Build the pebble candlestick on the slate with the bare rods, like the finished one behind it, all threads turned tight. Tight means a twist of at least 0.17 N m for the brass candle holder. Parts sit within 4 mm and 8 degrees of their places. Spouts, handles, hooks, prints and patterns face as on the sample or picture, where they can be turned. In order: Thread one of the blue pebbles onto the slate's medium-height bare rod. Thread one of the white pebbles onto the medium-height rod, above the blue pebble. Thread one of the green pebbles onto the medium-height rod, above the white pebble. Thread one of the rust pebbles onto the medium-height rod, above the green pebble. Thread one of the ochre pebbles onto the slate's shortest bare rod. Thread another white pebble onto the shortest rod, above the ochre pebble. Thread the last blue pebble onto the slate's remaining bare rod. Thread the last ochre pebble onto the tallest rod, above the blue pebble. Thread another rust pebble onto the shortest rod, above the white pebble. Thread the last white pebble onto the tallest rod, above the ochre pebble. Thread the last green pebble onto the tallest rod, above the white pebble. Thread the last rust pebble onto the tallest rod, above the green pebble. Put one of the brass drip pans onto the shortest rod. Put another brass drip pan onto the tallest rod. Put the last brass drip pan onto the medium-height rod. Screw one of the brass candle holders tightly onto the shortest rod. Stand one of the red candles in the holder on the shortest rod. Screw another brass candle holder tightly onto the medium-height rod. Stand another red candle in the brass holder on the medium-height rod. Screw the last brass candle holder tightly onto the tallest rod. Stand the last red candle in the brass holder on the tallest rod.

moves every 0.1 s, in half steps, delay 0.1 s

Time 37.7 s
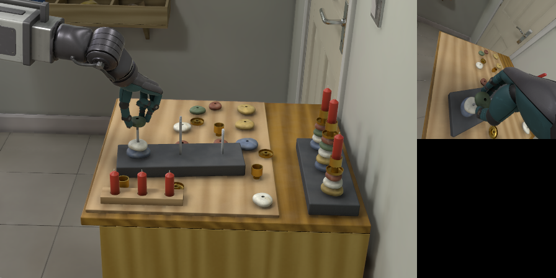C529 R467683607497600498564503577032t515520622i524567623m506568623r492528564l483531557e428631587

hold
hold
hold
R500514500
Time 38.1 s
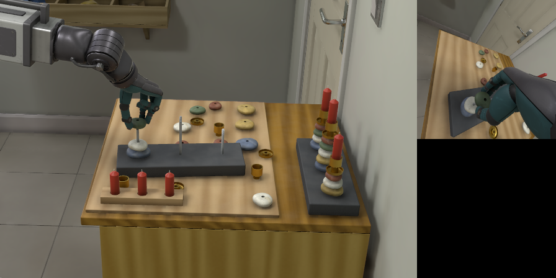C529 R467684607498600497564504577032t515520622i524567623m506568623r492528564l483531557e428631588

R500530500
R501542498
R501542498
R503532500
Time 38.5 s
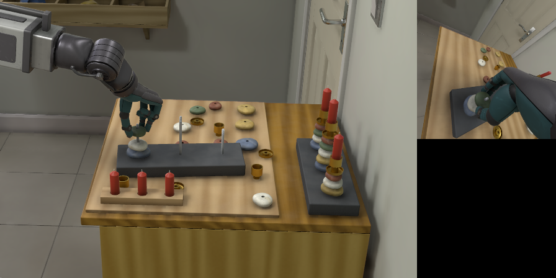C529 R467690607498600497564504577032t515520622i524567623m506568623r492528564l483531557e428635588

R502522501
hold
R501504498
hold
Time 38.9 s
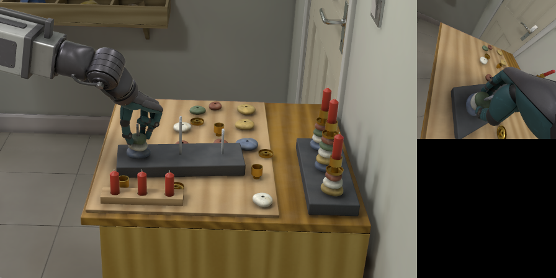C529 R467695607498600497564503577032t515520622i524567623m506568623r492528564l483531557e428639588

hold
R500500500t502514497i499492499m500494499
R500498500t500505499i500497499m500498499
Rt500499500i500501500m500501500r499500500
R503494500r500500501
R503480500m500501500r501500500
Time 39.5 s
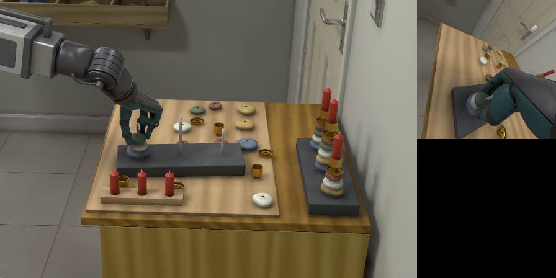C529 R467694607498600497564504577034t516519622i524568623m506569623r492528564l483531557e428639588

R503464503502498501500t500499500i500501500m500501500r500500499
R509446514502494501500t500498500i500504500m500505500r500500502l500500502
R519440530500492500500t500495500i500509500m500508500r499501506l500500506
R535460557500492500500t500493500i500511500m500510500l500499507
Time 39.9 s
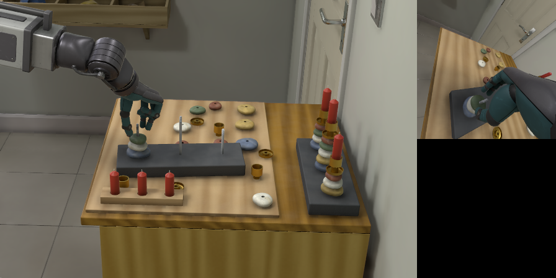C529 R467687608498600498563503578037t516518622i524570623m506571623r493528565l483531557e429634588

R548490579501490498500t500496500r499503506l499501508
R554514590503488500500t500499500r499502505l500501505
R554522590503488500500t500502500
R554526590501488498500r500501503l500501502
